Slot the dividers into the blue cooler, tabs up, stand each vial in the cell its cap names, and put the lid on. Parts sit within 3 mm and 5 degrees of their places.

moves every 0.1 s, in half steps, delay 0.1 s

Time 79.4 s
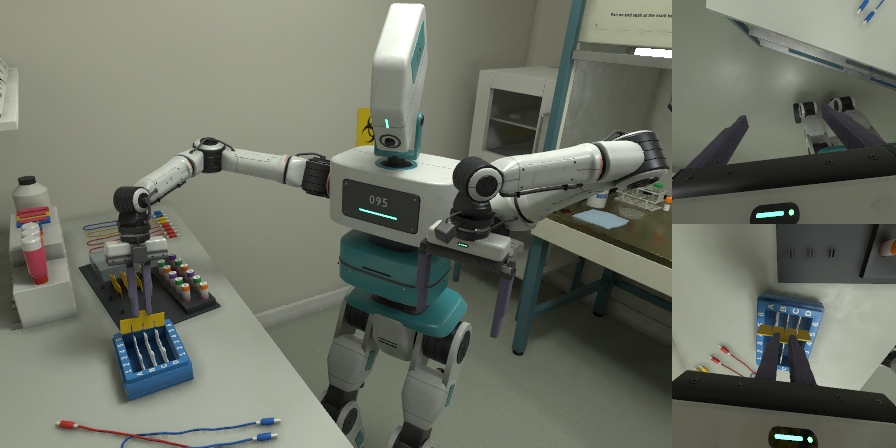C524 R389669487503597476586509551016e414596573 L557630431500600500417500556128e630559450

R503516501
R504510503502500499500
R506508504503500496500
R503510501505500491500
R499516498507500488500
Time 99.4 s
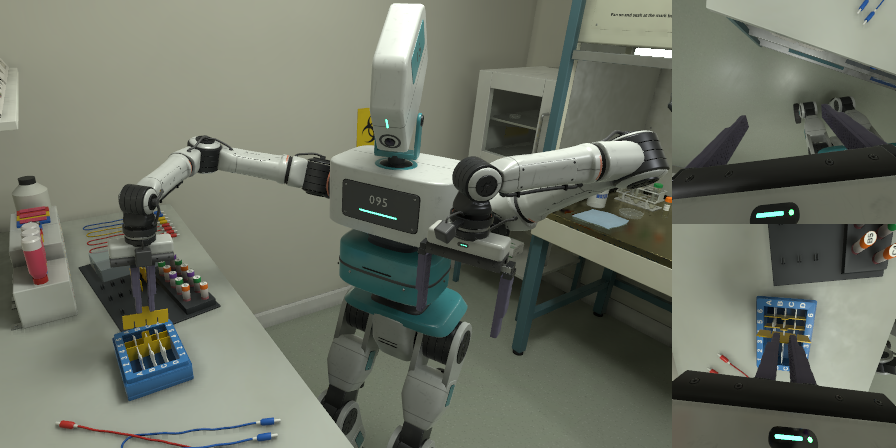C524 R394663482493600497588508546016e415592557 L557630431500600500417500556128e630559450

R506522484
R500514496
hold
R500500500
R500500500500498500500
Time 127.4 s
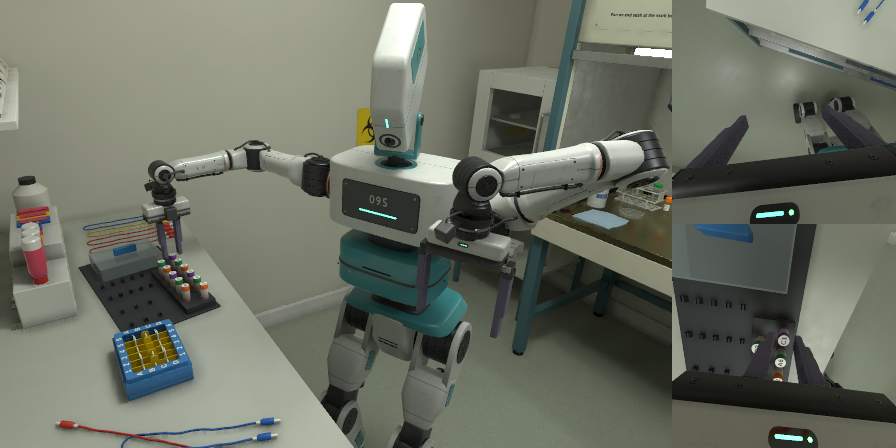C524 R376681583500600500578500563034e440611623 L557630431500600500417500556128e630559450

hold
hold
R500500500500500500470
hold
hold
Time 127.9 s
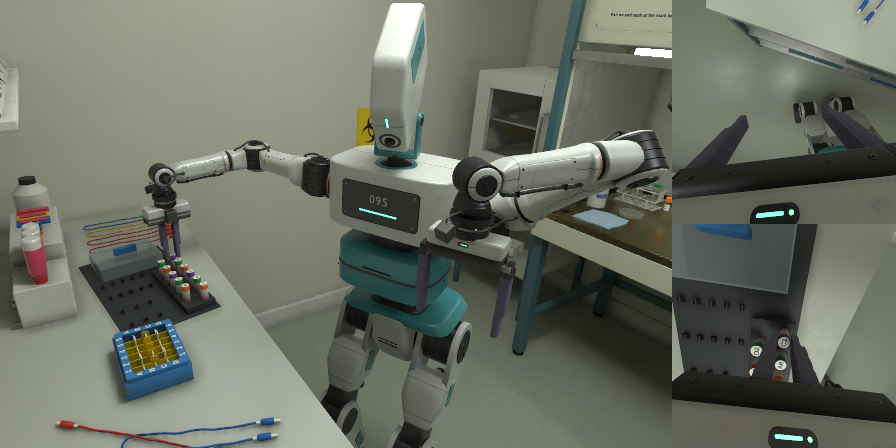C524 R376682583500600500578500563021e440611623 L557630431500600500417500556128e630559450

hold
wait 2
R500490500
R500474500
R500450500e503506501
R501430497
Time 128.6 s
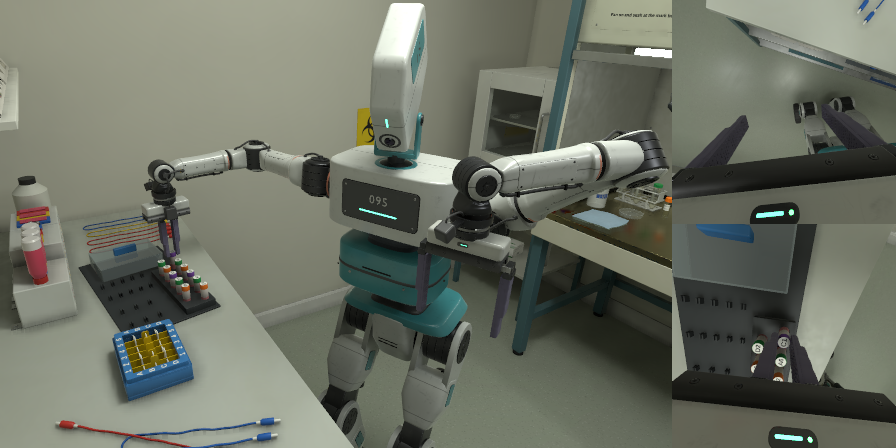C524 R376678583500600500578500563020e440611623 L557630431500600500417500556128e630559450

R507420477
R514420454
R520442426500502500500
R525470404500504500500
R528490396
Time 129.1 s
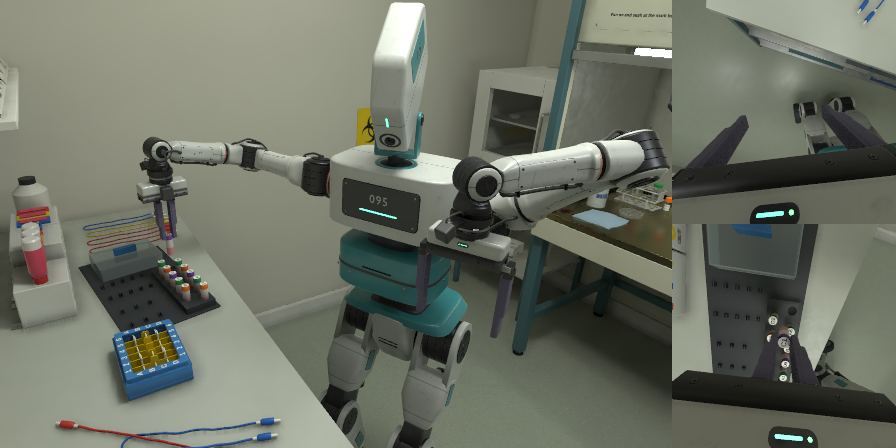C524 R379660571500600500579500562020e436610619 L557630431500600500417500556128e630559450

R529498393499504498500
R529502393
R527502394498504501500
R527500394498504501500
R529498393500504500500
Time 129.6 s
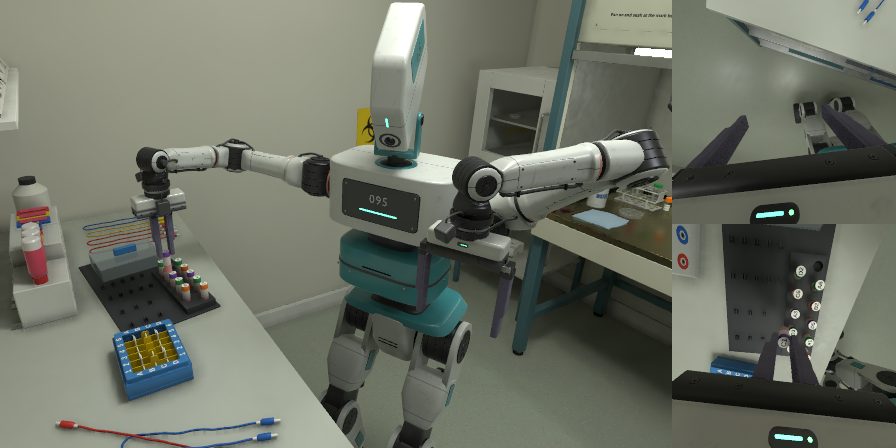C524 R386659542500600501581500559020e425607607 L557630431500600500417500556128e630559450

R529500393499504498500
R527500394497504499500
R527500394498504501500e476482421
R528500396498504501500
R527498394498504501500
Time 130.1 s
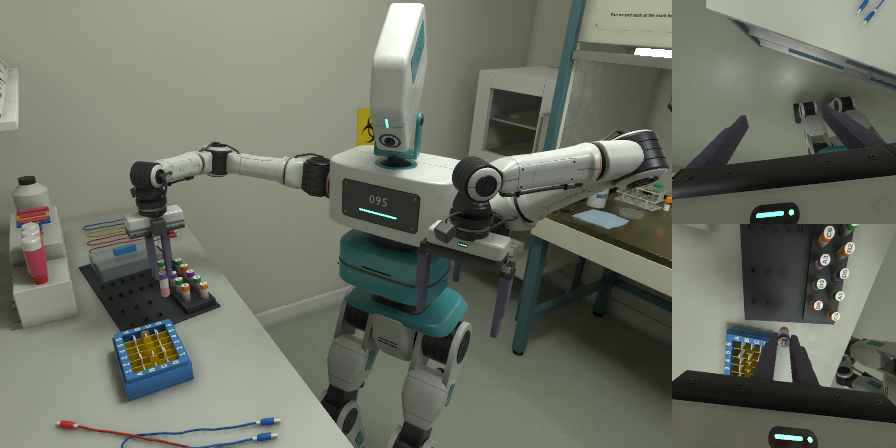C524 R394659513500600501583500556020e416603586 L557630431500600500417500556128e630559450

R530502395500504500500
R529500393500504500500
R527500394498504501500
R527504394498504501500
R527508399498504501500
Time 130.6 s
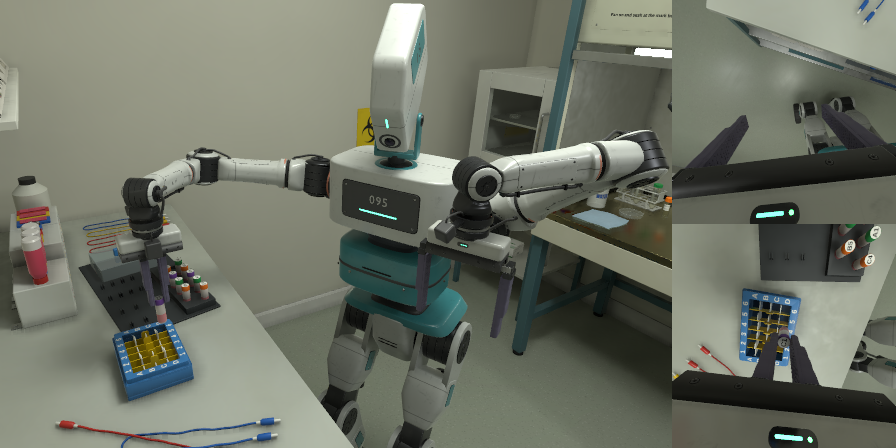C524 R401659484500600501585499552020e413600559 L557630431500600500417500556128e630559450

R524516411
R519524427498502501500
R512526455
R504522480
R500514496
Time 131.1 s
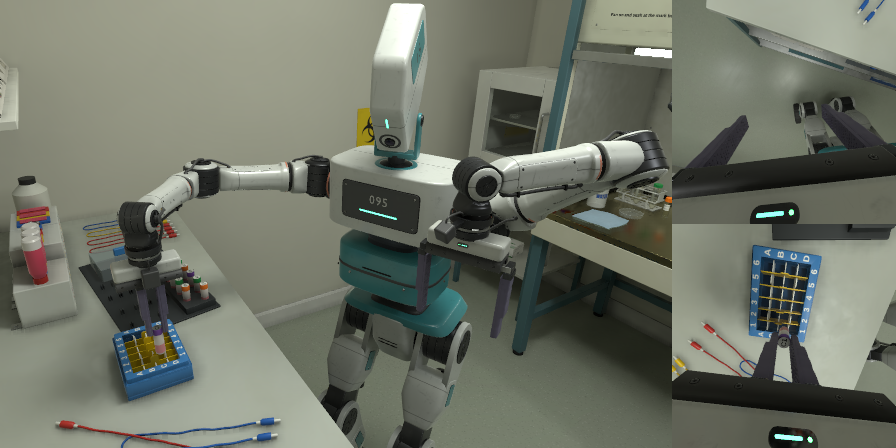C524 R406665464500600501586500551020e417602539 L557630431500600500417500556128e630559450

hold
hold
hold
R500506500
R500516500
R500532500
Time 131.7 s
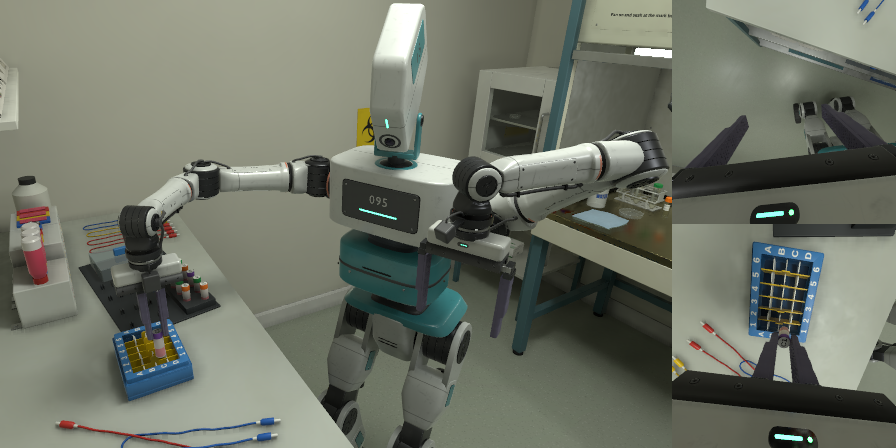C524 R406666464500600500586500551020e417603538 L557630431500600500417500556128e630559450

R500542500
R501548502
R500546500
R500536500
R500522500500500500510
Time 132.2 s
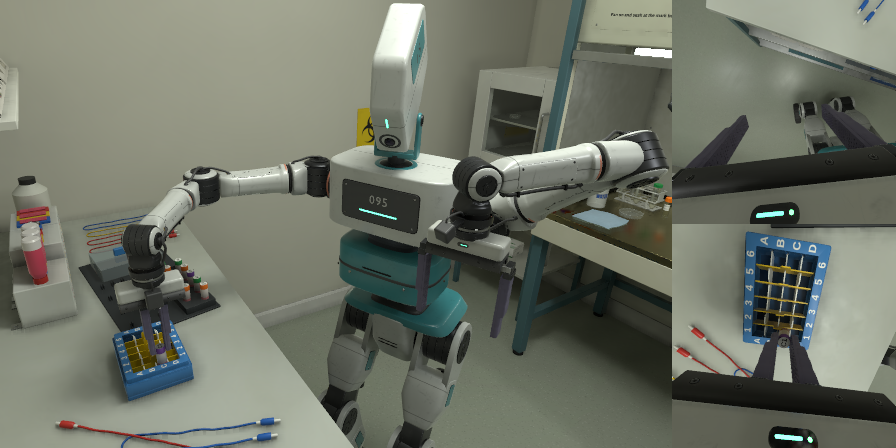C524 R406677464500600500586500550020e417607538 L557630431500600500417500556128e630559450

R500510500500500500508
hold
hold
hold
hold
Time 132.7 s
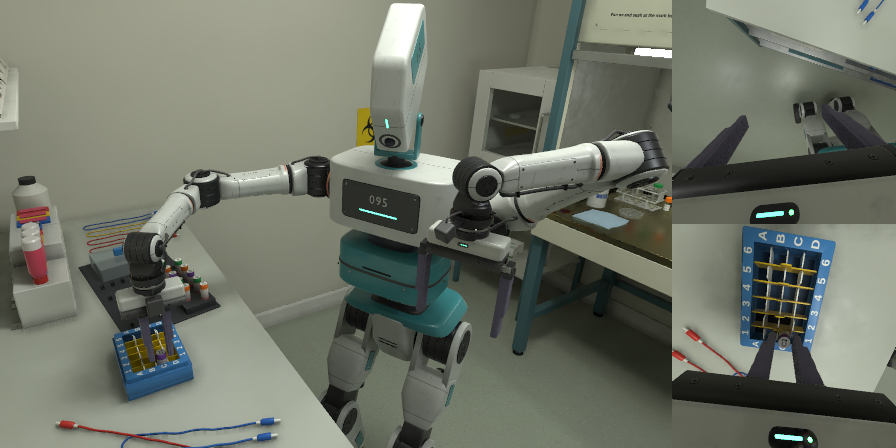C524 R406680464500600500586500551028e417609538 L557630431500600500417500556128e630559450

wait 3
R500488500
R498476505
R491464524
R485462547500498500506
R475472574
